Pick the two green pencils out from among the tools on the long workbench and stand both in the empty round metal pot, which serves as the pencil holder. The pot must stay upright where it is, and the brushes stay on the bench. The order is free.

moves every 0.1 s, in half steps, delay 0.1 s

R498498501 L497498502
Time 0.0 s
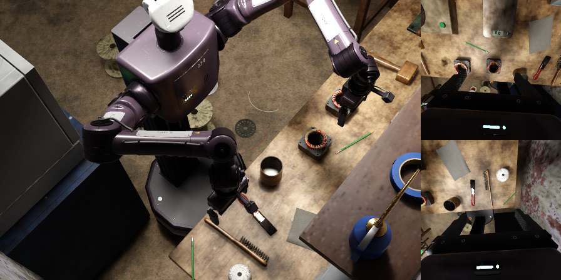C561 R486828375500600500434500425110e412756393 L582841455500600500434500425110e545765521

R497502502 L497502502
R498514504e507514500 L498512501e499516491
R499528503e507530500 L499528503e499532491
R498538501e509542499 L499540503e500542493
R498546501e507546496 L498546501e503548494
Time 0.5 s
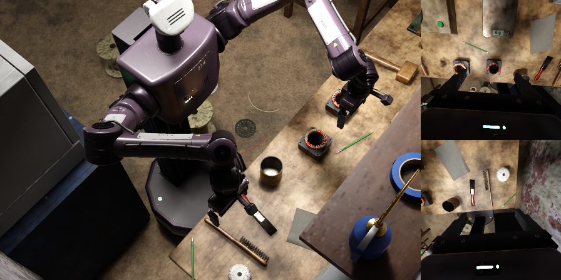C561 R486832375500600500434500425110e412760393 L582846455500600500434500425110e545768521

R498550501e505546497 L497550502e504548495
R497544502e506542499 L498544504e501546495
R497542502e506542499 L498542504e500544493
R498540504e506542499 L497540502e502544492
R499536503e509540499 L498536501e499542491
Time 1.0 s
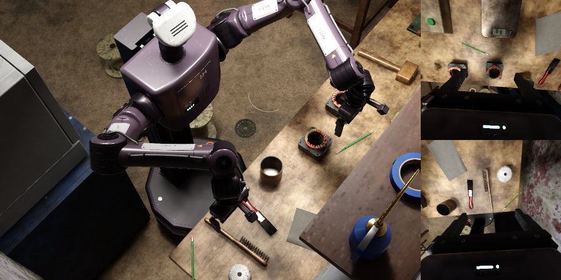C561 R485845375500600500434500425110e412772393 L582859456500600500434500425110e545780522

R498536501e509540499 L498536501e499542491
R498538501e507540500 L498538501e499542491
R498538501e507540500 L497538502e500542493
R498538501e507540500 L497538502e500542493
R497538502e507540500 L499538503e500542493
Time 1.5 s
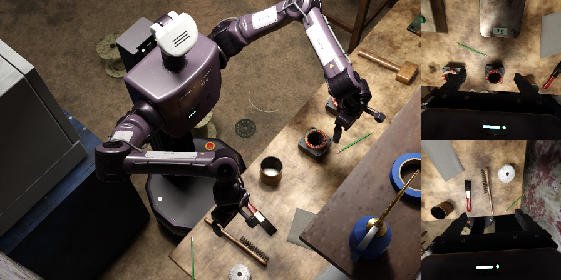C561 R486856375500600500434500425110e412783393 L582870455500600500434500425110e545791522

R497534502e508538502 L499534503e498540492
R499524503e507534505 L498524501e494534490
R499510503 Le497520490
hold
hold
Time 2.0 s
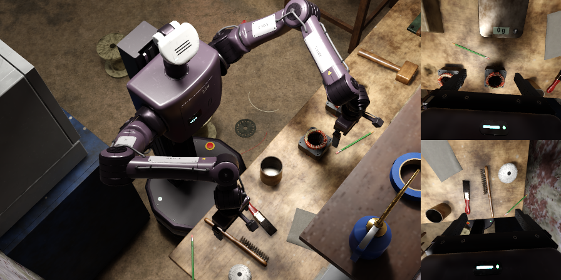C561 R486863375500600500434500425110e412792393 L582876455500600500434500425110e545800521

hold
hold
L498502501500526500460
L497500502500556500460
L498498504500582500460
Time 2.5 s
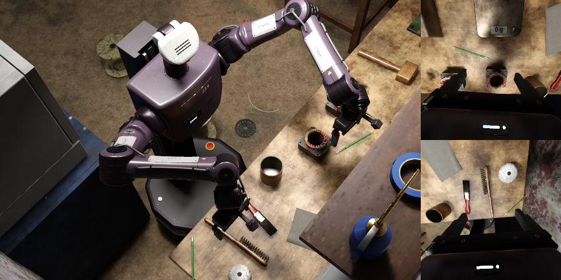C561 R486863375500600500434500425110e412791393 L582876455500600500424500435110e545799521

L498498501500600500500e481482488
L498500501500606500460
L497498502499606498460e490492492
L498498501499606498463e501502495
L501502506500602500500
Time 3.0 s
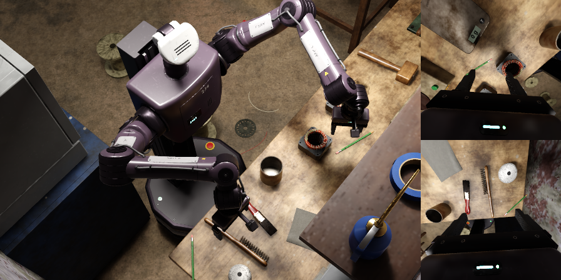C561 R485863375500600500434500425110e412791393 L582876455500600500403500523063e541795520

L513512518500574500500e509510499
L523526528500546500500e521524508
L530556531500534500500e535540512
L529584529500530500500e544558516
L522600526500530500500e545566513
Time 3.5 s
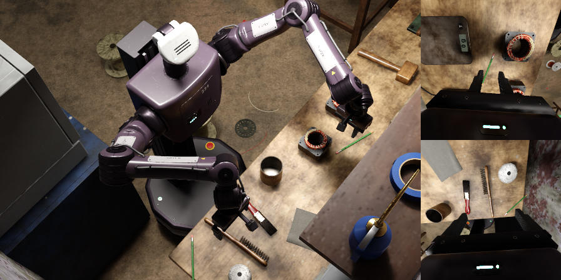C561 R486863375500600500434500425110e412791393 L588888461500600500433500574033e548803524

L516598519500530500500e537566508
L507580512499526498500e529556502
L502560508499520498500e522546501
L499530503500512500500e512528497
L498508501500504500500
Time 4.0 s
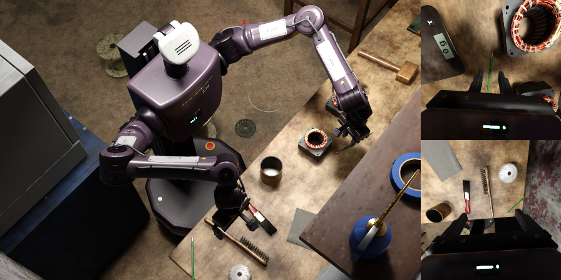C561 R486863375500600500434500425110e412791393 L591907464500600500449500586033e554815527

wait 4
L497498502
hold
L497496502
hold
hold
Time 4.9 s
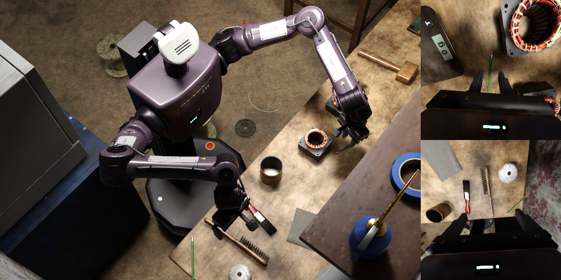C561 R486863375500600500434500425110e412791393 L591907464500600500450500587033e555816527

L498528501500500500492
L499554503e515540494
L499558503e515544494
L501546502
L498530501
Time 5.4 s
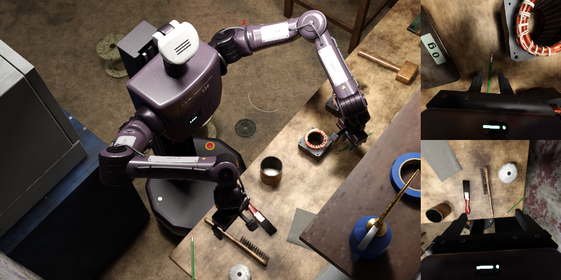C561 R486863375500600500434500425110e412791393 L591918464500600500450500587025e557823526

L497516502499502498474
L497506502
L498502501
hold
hold
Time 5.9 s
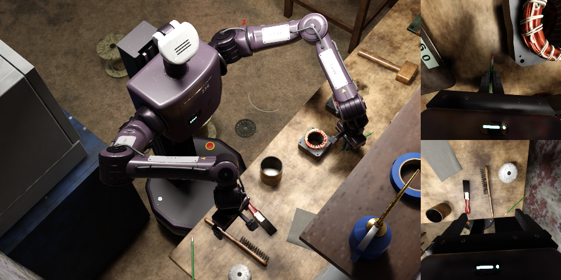C561 R485863375500600500434500425110e412791393 L591921465500600500451500587006e558825527

L497482499497496502500
L495460499490490503500
L490436494483484507500
L482424490478478510500
L475420485477476511500
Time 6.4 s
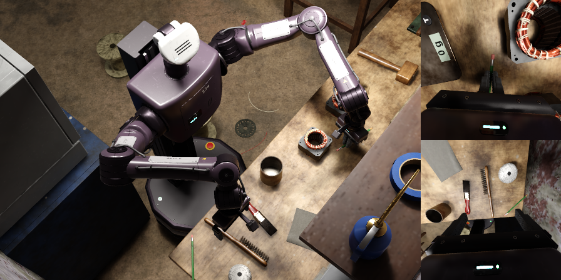C561 R486863375500600500434500425110e412791393 L590911463497599490443506582006e557823532

L468424481478476513500
L462426478476476514500
L455430475477478516500
L449436472478478518500
L442440469478478518500
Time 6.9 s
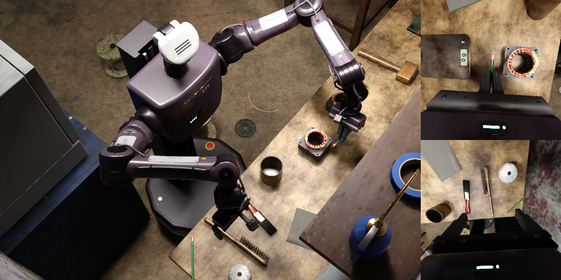C561 R486863375500600500434500425110e412791393 L579890457488593465423513562005e555823549

L437446467479478519500
L434450467479478519500
L433456465478480522500
L430460464478480522500e493514527
L429464463479480524500
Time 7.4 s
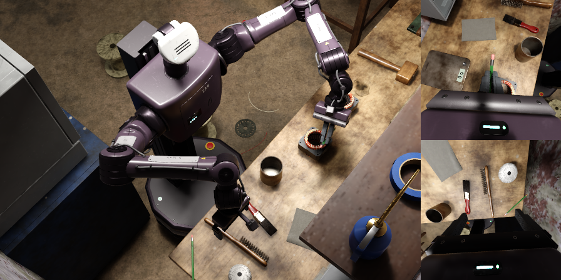C561 R486863375500600500434500425110e412791393 L563878448481582446411509545005e554828557

L427468462479482524500
L425474463479482524500
L425476463480484526500
L425480463481484527500
L425486463481484527500
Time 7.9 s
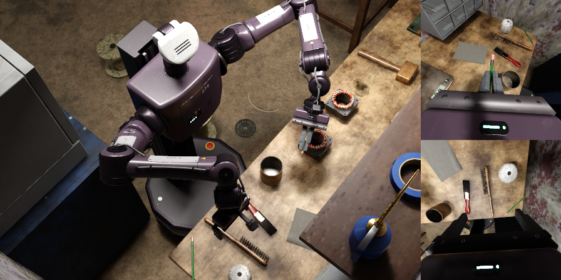C561 R486863375500600500434500425110e413791393 L543870438475565429404494528005e552833563

L424490461479486528500
L425494463479488528500e504512495
L437496472482490525500
L454498481486492520500
L476500491494496513500
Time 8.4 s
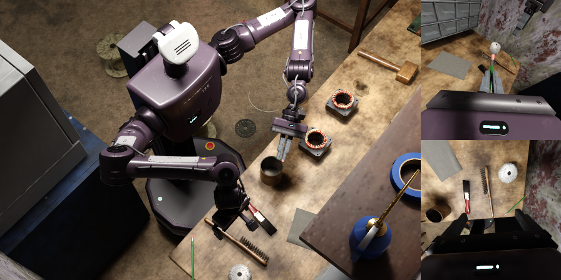C561 R486863375500600500434500425110e413792393 L525869428470545416405474520005e553837563

L492500498
L498500501500500500500
hold
L498506501
L498532501499500498500
L498562501
